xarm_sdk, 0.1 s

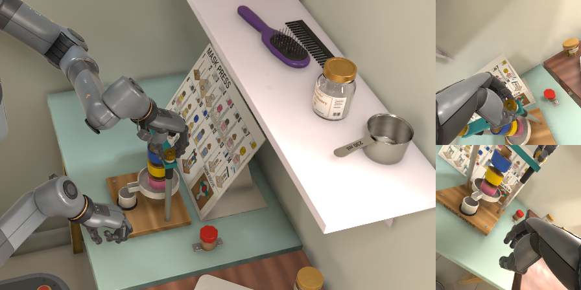R 311 -188 81, 0 0 -100, 100 0 0, 29, tips 16 24 123, 26 70 125, 6 69 124, -13 40 67. L 481 -113 250, 0 0 -100, -98 -18 0, 19, tips 17 -27 123, 25 -63 125, 6 -61 124, -13 -40 60. Base. Camera 139 -1202 1350, 29 67 -68, 94 -32 8
right.set_servo_cartesian([310.5, -188.1, 80.7, 180.0, 0.2, 90.1])
right.set_gripper_position(253)
right.move_thumb(16.4, 24.3, 123.3)
right.move_index(25.6, 69.5, 124.6)
right.move_middle(5.6, 69.3, 124.1)
right.move_ring(-13.1, 40.3, 66.7)
left.set_servo_cartesian([480.5, -113.5, 250.3, 179.9, -0.1, -79.6])
left.set_gripper_position(164)
left.move_thumb(16.5, -27.0, 123.2)
left.move_index(25.0, -63.1, 124.9)
left.move_middle(5.6, -60.8, 124.2)
left.move_ring(-13.3, -40.4, 59.6)
base.move(0.0, 0.0, 0.0)

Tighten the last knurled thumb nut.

right.set_servo_cartesian([310.4, -188.1, 80.7, 180.0, 0.2, 90.2])
right.set_gripper_position(254)
right.move_thumb(16.5, 25.0, 123.3)
right.move_index(25.9, 69.6, 124.6)
right.move_middle(5.6, 69.6, 124.1)
right.move_ring(-13.4, 40.8, 66.3)
left.set_servo_cartesian([480.2, -113.8, 250.9, 179.8, -0.1, -79.7])
left.set_gripper_position(30)
left.move_thumb(19.0, -41.5, 119.1)
left.move_index(24.0, -54.3, 121.8)
left.move_middle(5.6, -55.4, 121.8)
left.move_ring(-13.2, -41.4, 57.4)
base.move(0.1, 0.0, 0.0)
